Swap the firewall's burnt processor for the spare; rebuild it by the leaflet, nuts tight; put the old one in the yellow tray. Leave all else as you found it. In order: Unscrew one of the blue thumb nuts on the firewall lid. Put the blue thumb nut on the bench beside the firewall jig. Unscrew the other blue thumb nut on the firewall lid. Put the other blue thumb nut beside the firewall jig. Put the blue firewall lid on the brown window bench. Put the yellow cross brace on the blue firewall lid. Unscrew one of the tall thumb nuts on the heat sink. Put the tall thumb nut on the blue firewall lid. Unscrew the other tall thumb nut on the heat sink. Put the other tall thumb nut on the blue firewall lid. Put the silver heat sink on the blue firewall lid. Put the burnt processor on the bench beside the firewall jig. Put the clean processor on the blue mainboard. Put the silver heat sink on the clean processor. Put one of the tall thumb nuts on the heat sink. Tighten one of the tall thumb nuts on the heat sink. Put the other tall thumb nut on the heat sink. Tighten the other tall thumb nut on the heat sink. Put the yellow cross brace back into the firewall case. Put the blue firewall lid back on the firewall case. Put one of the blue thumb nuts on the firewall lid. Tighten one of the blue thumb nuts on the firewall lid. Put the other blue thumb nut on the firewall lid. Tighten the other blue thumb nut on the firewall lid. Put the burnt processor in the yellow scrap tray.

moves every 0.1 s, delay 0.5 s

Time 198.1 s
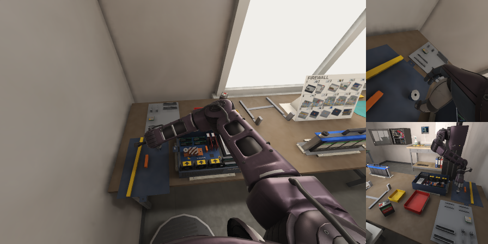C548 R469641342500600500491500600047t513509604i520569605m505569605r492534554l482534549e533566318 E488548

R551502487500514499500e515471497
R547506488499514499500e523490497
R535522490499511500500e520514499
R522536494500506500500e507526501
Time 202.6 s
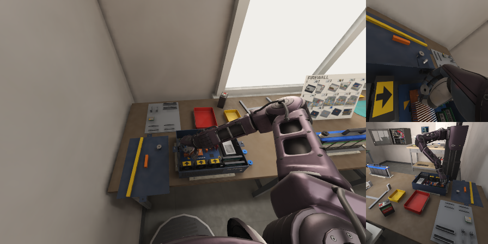C548 R505651333500600500422500563020t513522604i520556605m504554605r492534548l482534544e575565309 E488548

R499500500501549499500t500501500m500499500r499500502l500500502e470516509
R497501499500548500500l500500501e457498517
R497500498499547500500r500500502l500500501e437467527
R499498500501546499500l500500501e429454525
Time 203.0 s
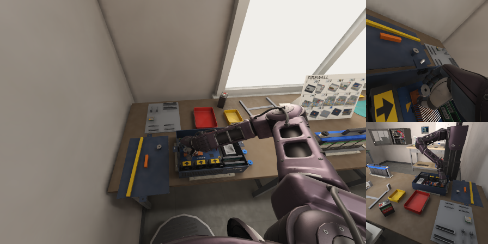C548 R505651333499600499450500586029t513518604i520560605m505560605r492534551l482532546e574573308 E488548

R501497502501547498500e435463514
R501498501501547498500e449479504
R501498500500533499500e469489501
R500499500500514500500
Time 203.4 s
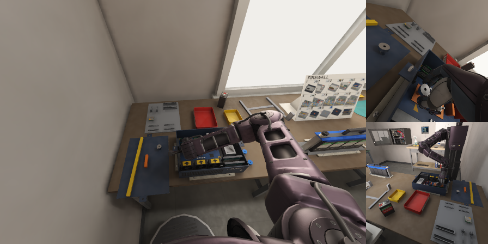C548 R505651332498600499517501599028t513519604i520560605m505560605r491534554l482533549e556572315 E488548

R500500500500503500500
hold
R499499499t500503500i500496500m500496500
Rt500505500i500495500m500495500
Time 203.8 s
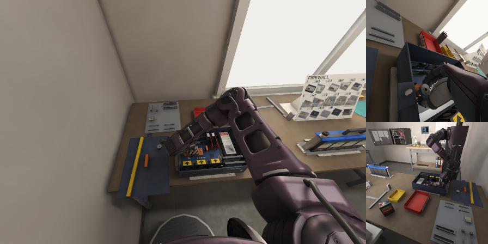C548 R505652333500600500573500568028t513519604i520560605m505559605r492534555l482533550e536562318 E488548

Ri500494500m500495500
Rt500499500i500494500m500495500
R499500500500499499500t500502499i499498499m500499499
Rt500509498i499497499m500497498r500500499
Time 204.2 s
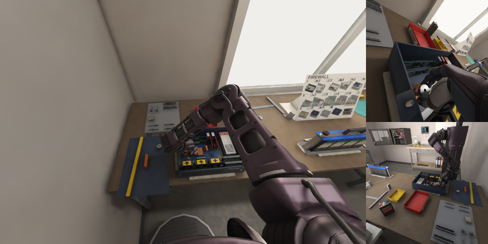C548 R505650333499600500578500563027t513519604i520559605m505559605r492534555l482533550e535560318 E488548

R499500499500498500500t501516496i499496498m500495497r500500497l501500498
R499499499500484500500t501516496i499494498m500494498
R500499499500465500500i499493498m500493498e510488501
R500500499500454500500r500500498l501500498e523489501
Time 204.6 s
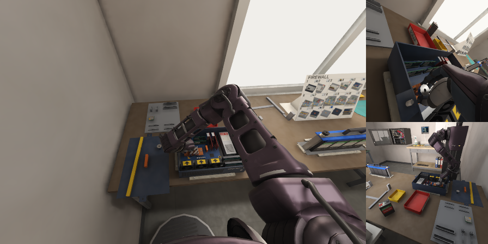C548 R505650333500600500577500563021t513520605i521554606m505554606r492534555l482533550e535560318 E488548

R500500499500452500500r500500498e541504498
R500500499500452500500r500500498l500500498e556514494
R500500499500451501500e563518488
R500500499500451501500r500500498l500500498e559515484
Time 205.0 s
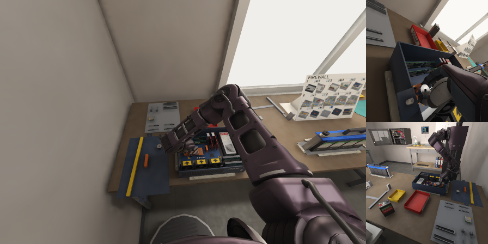C548 R505650333500600500566500575018t513523604i520554605m505554605r492534553l482533548e537558319 E488548

R500500499500452500500e552513481
R499500499500451500500e543511481
R500500499500452501500r500501498l500501499e528502487
R500499499500467501500
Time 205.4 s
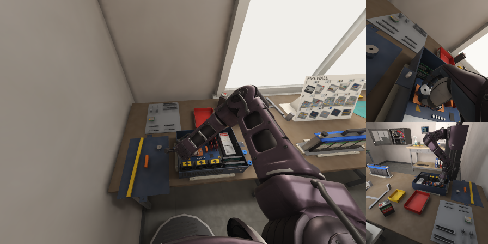C548 R505651333500600500502500600018t513523604i520554605m505554605r492534550l483533546e557563316 E488548

R500499499500486501500
hold
Rt499514496r499501499l500501500
Rt499512496i499494498m500494497r499501500
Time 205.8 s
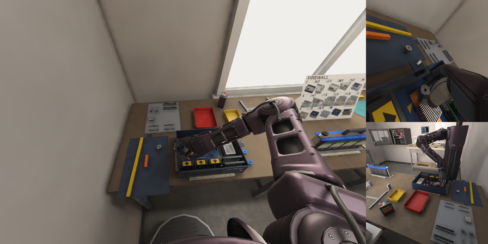C548 R505651333501600500437501577018t514523604i520554605m505554605r492534549l482533544e574565310 E488548

Rt500505499i500497499m500497499
R499500499500502500500t500499500i500501500m500501500r501499500l500499500
R499500499500516500500t500497500i500503500m500503500
R499500499500535499500t500496500i500504500m500504500
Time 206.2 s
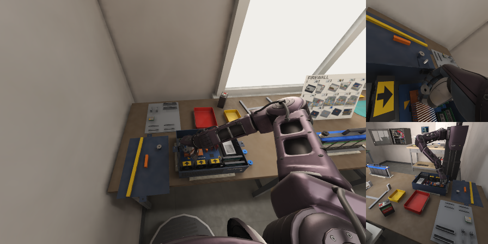C548 R505651333500600500422500562018t514523604i520554605m505554605r492535547l482534543e575564310 E488548

R499500499500546499500
R499499499501549500500t500499500e484526501
R499499500501549500500i500501500m500501500r500499502l500500501
R498500499500549500500r499499505l501499504e461502515
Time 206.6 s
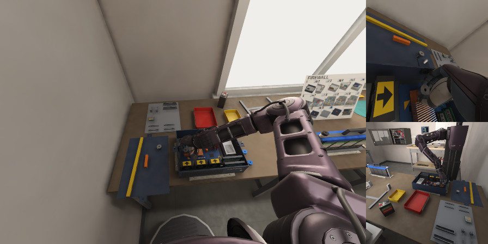C548 R505651333500600500424500565021t514522604i520555605m505555605r492535547l482534543e575566309 E488548

R497501498499548500500t499500500l500500503e437469528
R498499500501547499500l500500502e426454527
R501498502501548498500r500500502l500500501e431461516
R501497501501549498500l500500501e445475506
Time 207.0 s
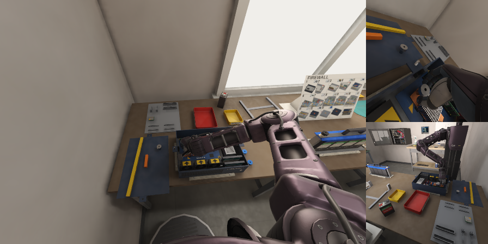C548 R505651333500600500479500598027t513519604i520559605m506559605r492534547l482533543e570577309 E488548

R501498500500536499500r500500502l500500501e464488501
R500498500500516499500l501500501
Rl501500502
R500500499500500500500r500500501
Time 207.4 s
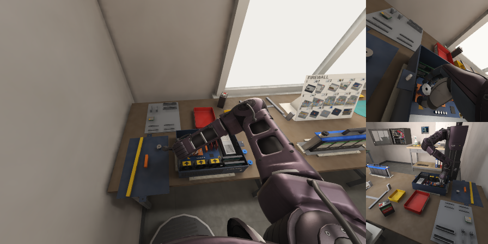C548 R505651332499600500546501589028t513519604i520559605m506560605r492533552l482533547e544564318 E488548

Rt500502500i500498500m500497500l500500502
Rt500505500i500495500m500495500l500500501
R499500499500499500500m500495500
Rt500504500i500495500m500495500
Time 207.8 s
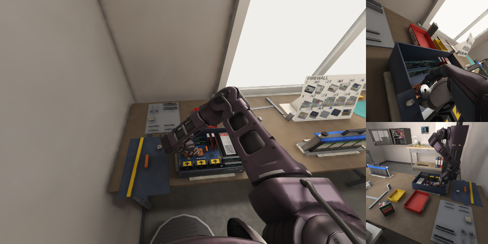C548 R505652333500600500578500563028t513519604i520559605m506559605r492533554l482533548e535562318 E488548

Rt500499500i500494500m500499500
Rt500504499i499498499m500497499
R499500499500499500500t501511497i499497498m499495497r500501499l500500498
R499500499500485500500t501514496i499496498m499494497r500500497
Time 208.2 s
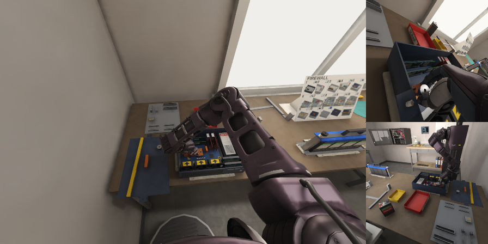C548 R505652333500600500578500563022t513521604i520556605m506556605r492533555l482533550e535562318 E488548

R499499499500467500500t501511497m500495498l501500498e508488502
R500499499500455500500r500500498l501501498e518490501
R500499499500451500500t500511497i499495499m500494498r500500498e540500499
R499500499500451500500t500513497i499494499r500500498l500500498e556514494
R499500499500452500500t499515496i499493498m500493497r500500498l500500498e562518489
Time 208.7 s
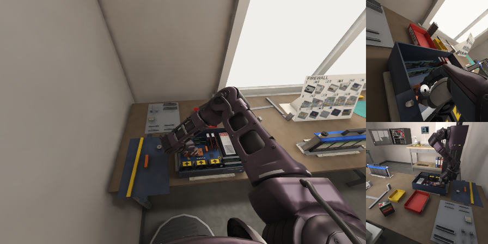C548 R505652333500600500575500566019t513523604i520554605m505554605r492534554l482533549e536561318 E488548

R500499499500452501500t499514496r500500498e559516484
R500499499500451501500r500501498l500500498e554513481
R500500499500451500500e544510481
R500500499500452500500e530503486
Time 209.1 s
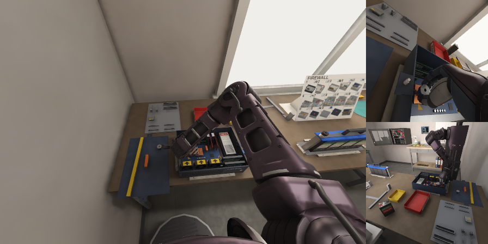C548 R505651333500600499521501598018t514523604i520554605m505554605r492534551l482534547e551561318 E488548

R500499499501466501500
Rr500501499l500501499
R499499500500497501500
hold
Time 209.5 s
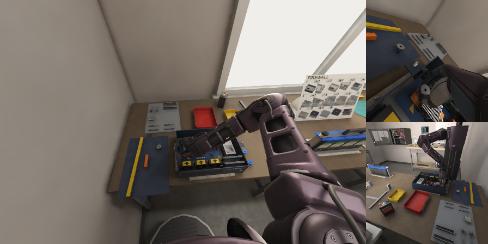C548 R505651333500600499452501588018t513524604i521554605m505555605r492534549l482534544e571566311 E488548

hold
Rt499512497i499494499
R499499500500503499500t500506499i499497499m500497499
R499500499500520499500t500499500i500501500m500501500
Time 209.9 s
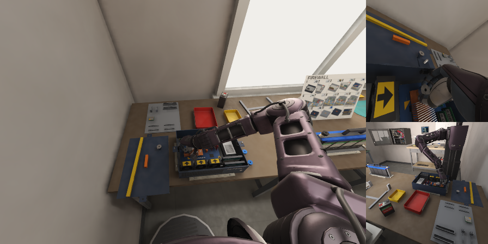C548 R505651333500600500422500563018t513524604i521554605m505555605r492535548l482534543e575565309 E488548

R500500499500538500500t500498500i500503500m500503500
R500499499500547500500t501497500i500504500m500504500e492526498
R500500500500548500500i500503500
R499500499500549500500i500502500e473520506
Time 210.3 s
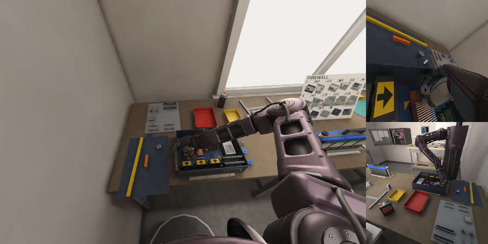C548 R505651333500600500423500564018t513523604i521554605m506555605r492535548l482534543e575565309 E488548

R497501497500549500500m500501500r500500502l500499502e456497518
R497501498500549499500t499500500r500499503l500499504e433465529
R500499501500549498500i499501500e424451526
R502497502501550498500e434461514
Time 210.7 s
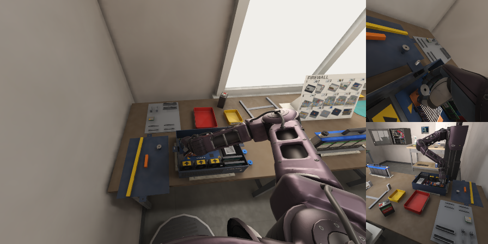C548 R505651333500600499474500597025t513520605i521557605m506559605r492535548l482534543e572575309 E488548

R501497501501546498500r500500502l500500501e450479504
R501498500500530499500l500500501
Rl500500501e490495500
R500500499500502500500r500500503l501499503
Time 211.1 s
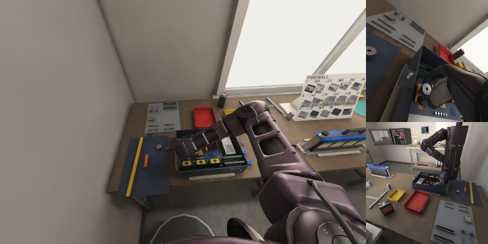C548 R505651332499600499543501590027t513519605i520559605m506560605r492534550l482533546e548566317 E488548

hold
Rl500500501
Rt500505500i500495500m500495500r500500501l500500501
hold
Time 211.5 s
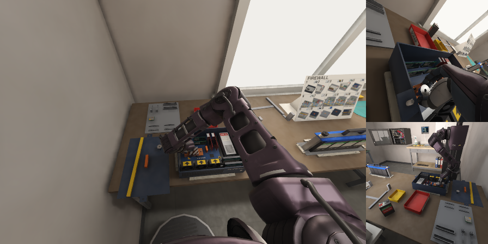C548 R505651333499600500577500563027t513519605i520559605m506560605r492534552l481533547e536561318 E488548

R500500499t500505500i500495500m500495500
Rt500500499m499500500
R499500499500499499500t500506498m499498499l500500499
Rt501512497i499495499m500495498r500500498l501500498
